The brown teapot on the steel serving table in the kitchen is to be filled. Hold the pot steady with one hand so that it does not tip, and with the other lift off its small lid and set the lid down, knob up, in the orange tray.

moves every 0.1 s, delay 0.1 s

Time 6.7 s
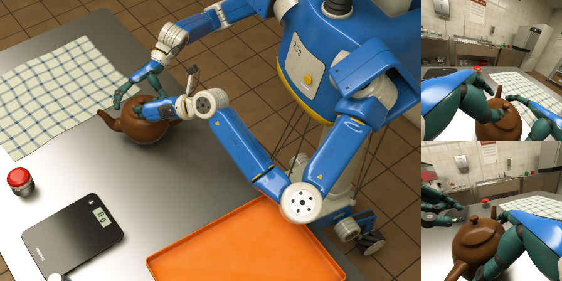C552 R450787500510564424401500487096t515468611i521625612m504625613e507791608 L454768486459560569586500551024t515480624i515426625m506457574e551768409

Rt500503502i500495504m500495504 L495509513t500497500i500504500m500500499
Rt500503502i500495504m500495504 L496507511t500501500i499500500m500500501
Rt500503502i500495504m500495504 L497506507
Rt500503502i500494504m500495504 L499503504t500501500i500499500
Rt500504502i500493504m500494503
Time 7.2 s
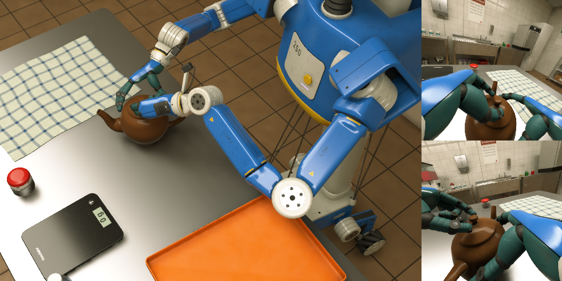C552 R450787501510564424401500487096t515473614i521617618m504617619e507791608 L451772492459560568586500551021t515479624i515428625m506457574e548771414

Rt500504503i500498501m500499500
Rt500504503
R503500499501500499500t500505503
hold
Rt500504502i500499500
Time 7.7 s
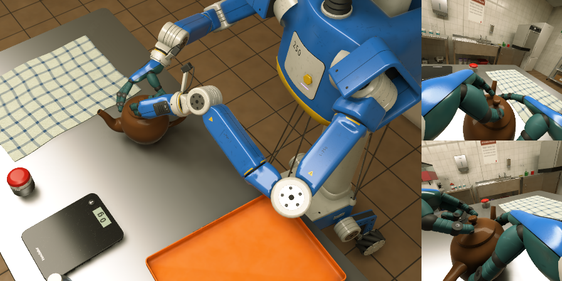C552 R450787501510564424401500487096t515479619i521615619m504616620e507791608 L451773492459560568586500551022t515479624i515428625m506456574e547771415

Rt500506503
hold
Rt500503501i499497501m500499500 Lt500499500i500501500
Rt500504501i499494503m500497501 Lt500496500i500505500
Rt500508501i499492503m500495501
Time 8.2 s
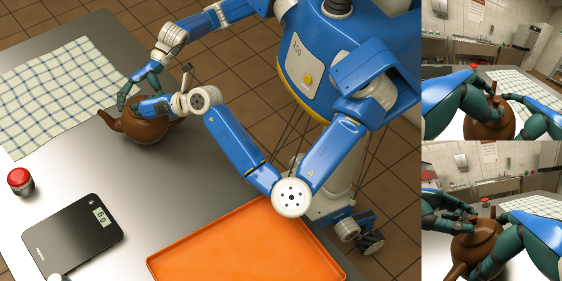C552 R450787501510565424401500487096t515483621i522615619m504616620e506791608 L451773492459560568586500551021t515479624i515428625m506456574e547771415

Rt500510502i499491503 Lt500496500i500505500
Lt500497500i500505500
Lt500497500i500505500
Lt500497500i500505500
Lt500496500i500506500
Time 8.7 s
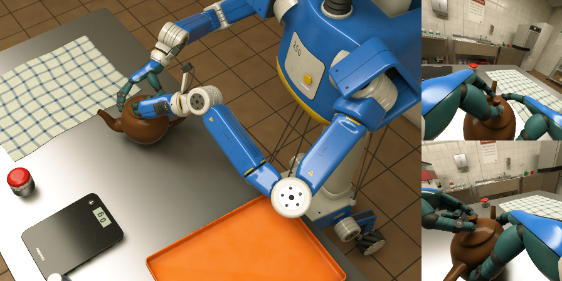C552 R450787501510565424401500487096t515483620i521614619m504615620e506791608 L451773492459560568586500551013t515474624i516435626m506456574e547771415

Lt500496500i500506500
Lt500496500i500501499
Lt500501500i501504499
Lt500497499i501507498m500500498
Lt500496499i501509498m500500497
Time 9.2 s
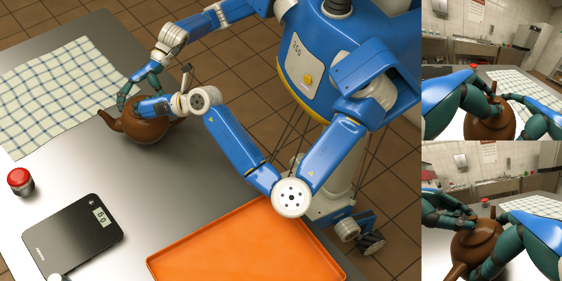C552 R450787501510565424401500487096t515483620i521614619m504615620e506791608 L451773492459560568586500551008t515471624i516439626m506456575e547771415

Li501506499m500500497
Lt501494499m500500497
Lm500500497
Lm500500497
hold
L501497500m500500497
L501493500
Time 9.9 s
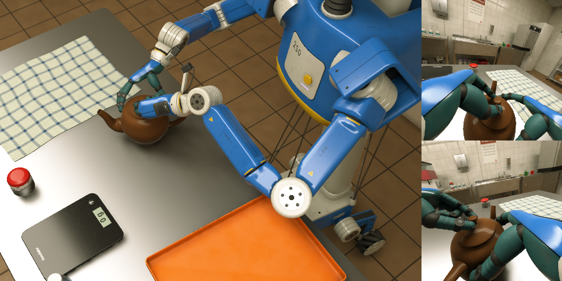C552 R450787501510565424401500487096t515483620i521614619m504615620e506791608 L451773492459560568586500551007t516471624i516441626m506456568e547771415

L501488500
L502481500
L502477500e493485496
L502476499
L501479499
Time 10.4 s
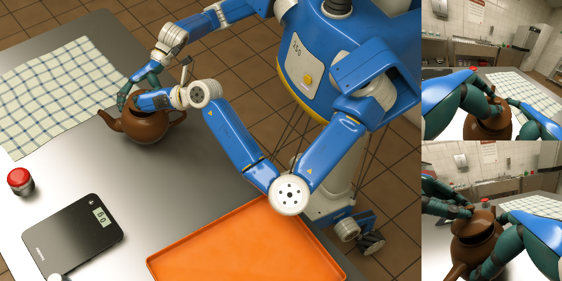C552 R450787501510565424401500487096t515483620i521614619m504615620e506791608 L451765492459560568586500551008t516471624i516440626m506456566e545768414

L501487500
hold
L502499500
L502499499
hold
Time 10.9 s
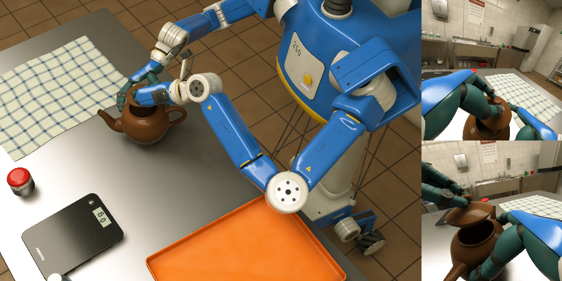C552 R450787501510565424401500487096t515483620i521614619m504615620e506792608 L451761492459561568586500551008t516471624i516440626m506456566e544764414

L505498493500499500500
L509498483500496500500
L515498468500492500500
Rt499510503i500493503 L521497456500488500500
L525497448500486500500e534501475
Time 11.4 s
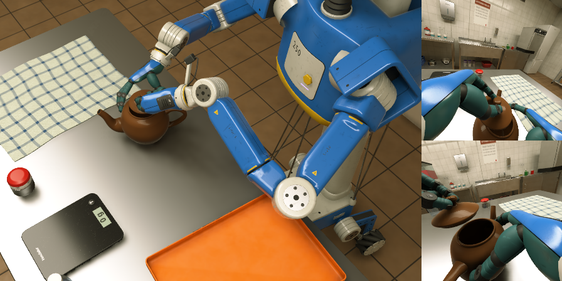C552 R450787501510564424401500487096t515483620i521614619m504615620e506792608 L455761484454561565582500557008t516471624i516440626m506456566e548765410

L525498447500486501500e537499475
L525500446500486500500e539499477
L525501447500485500500e540499479
L526501447500485500500
L526502448500486500500
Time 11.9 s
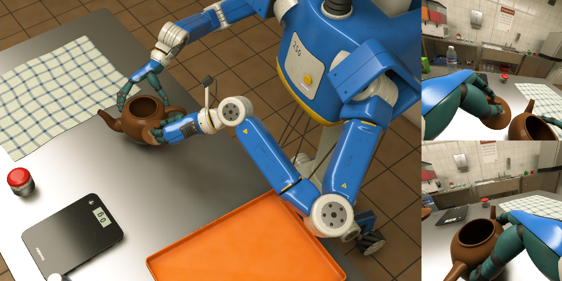C552 R450787501510565424401500487096t515483620i522614619m504615620e506791608 L466761457439560552565500576007t516471624i516440626m506456566e566765399

L526504448500485500500
L526505449500485500500e542494488
L527506449500485500500e543492490
L527507449500486500500e544491492
L527510450500486500500e542493496
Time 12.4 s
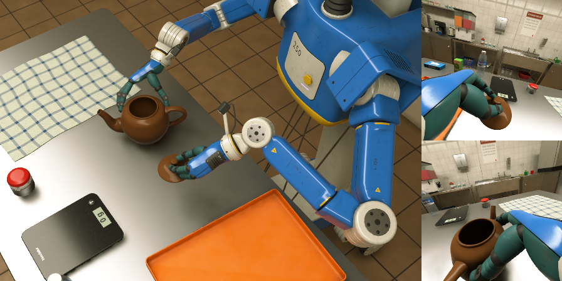C552 R450787501510565424401500487096t515483620i522614619m504615620e506791608 L479764431428560536544500590007t516471624i516440626m506456566e588763392

L527512450500485500500e541493498
L527514451499485500500e539492500
L527516452499485500500e538493501
L527519454500485500500e535495503
Rt501510503 L527522455500485500500
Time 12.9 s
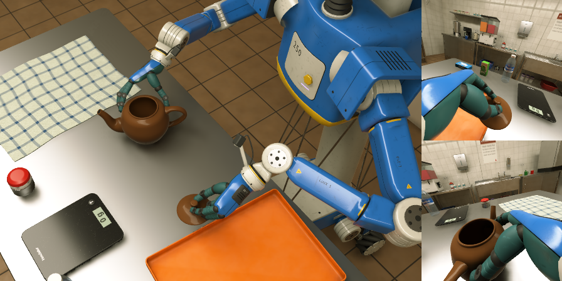C552 R450787501510565424401500487096t515483620i522615619m504615620e506791608 L492771406422560517521500598007t516471624i516440626m506456566e609759392

L525527457500487500500
L524533460500489499500
L521537467500492500500e522506509
L516538476
L511536485
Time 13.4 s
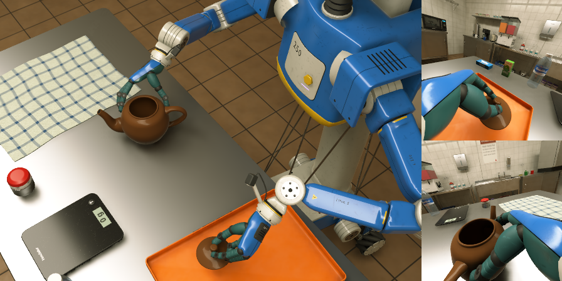C552 R450787501510565424401500487096t515484620i522615619m504615620e506791608 L503786386420560503503500600007t516471624i516440626m506456566e623760395

L506530494
L503523499t502494498i500505498
L501516501
L501509500
hold
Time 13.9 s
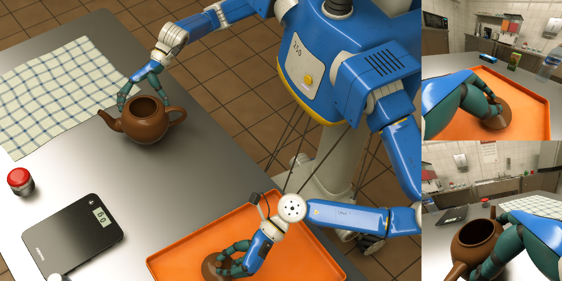C552 R450787501510565424401500487096t515484620i522615619m504615620e506791608 L505799383420560502503500600007t516471624i516441626m506456566e627767399

hold
Rt501509503i499493503 Lt500495499
R501499500t500504502i500497502m500498501 Lt500498500i500502500
R500499501t500499500i500500499m500501500 Lt500501500i500499500
R500498502t500498498i500502498m500502498 Lt500502500i500498500
R500497503t501496497i500504496m500504496 Lt500504500i500496500
R500493507t501490494i500512491m500511491 L506495501t499512500i499485500m500500502e504491498
R499489512t500483488i500513489m500513490 L512489500t499523500i499475500
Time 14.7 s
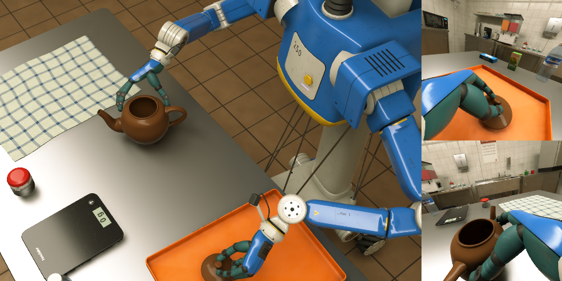C552 R450787501510565424401501487096t515481619i522617617m504617618e506791608 L505800383420560502502500600011t517473624i516439626m506456566e627767400

R499481520t497487490i500510492 L521481500t499531500i500467499m500500502
R498474525t500493493 L526476500t499529499i500469498m500500506
R498467528t500497497 L529469500
R497464528 L529465500e526453502
R498463526 L526464500
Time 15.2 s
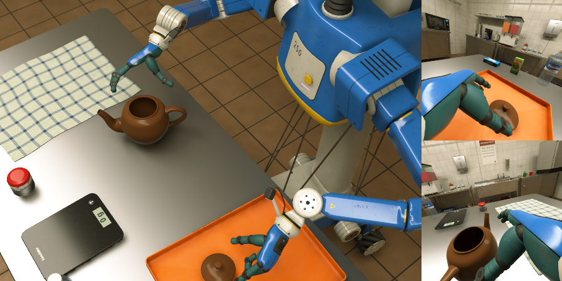C552 R449777510510565424401500487096t515465607i522630607m504630608e506785615 L515791383420560502502500600069t515510624i515396624m506456573e636755400

R498465521 L521467501
R499470516e495482511 L515471501
R499477511e495485508 L511477500
R500486506 L506487500
L503495500
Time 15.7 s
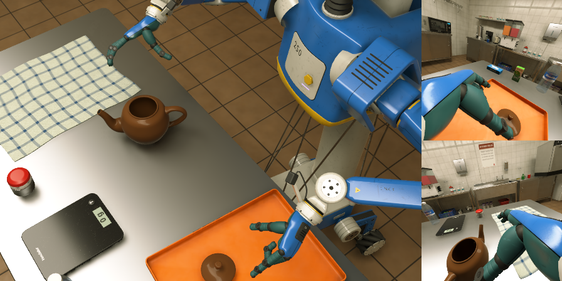C552 R448762520510565424401500487096t515464607i522630607m504630608e503775622 L524776383420560502503500600071t515512623i515396624m506456574e646740403

hold
hold
hold
hold
R500500502 L501499502
hold
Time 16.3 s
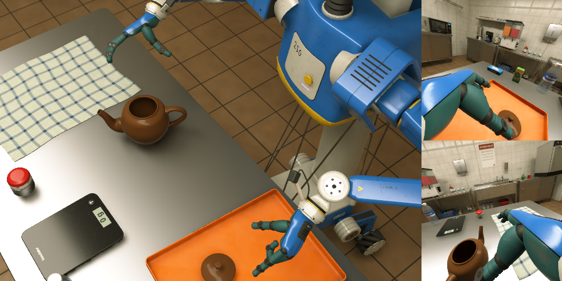C552 R448761520510565424401500487096t515464607i522630607m504630608e503775622 L525775383420560502502500600071t515512623i515396624m506456574e647740403

hold
hold
hold
hold
hold
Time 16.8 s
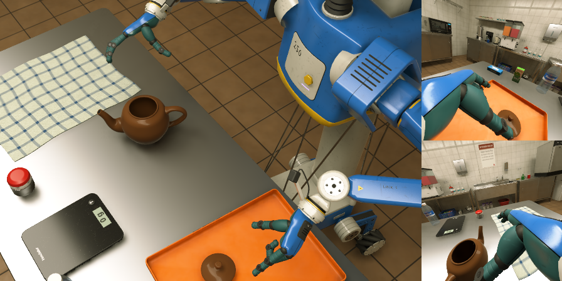C552 R447761520510565424401501487096t515464607i522630607m504630608e503775622 L525775383420560502502500600071t515512623i515396624m506456574e647740403

hold
hold
hold
hold
hold
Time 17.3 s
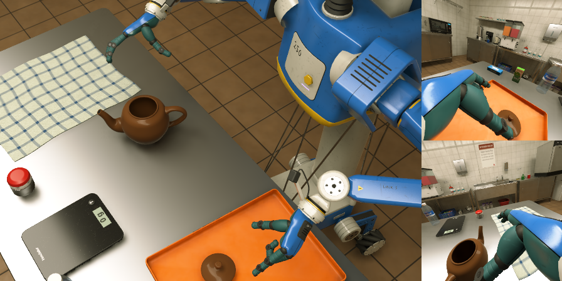C552 R447761520510565424401500487096t515464607i522630607m504630608e503775622 L525775383420560502502500600071t515512623i515396624m506456574e647740403

done
